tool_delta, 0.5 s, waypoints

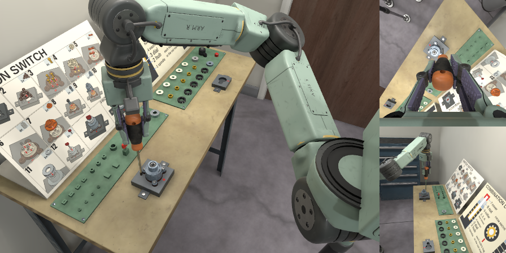R -102 428 415, 0 100 0, -97 0 -25, 30. Base. Camera 1457, 2 71 71, 100 -4 0

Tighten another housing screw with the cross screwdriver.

R475493500500499388491 B500500500
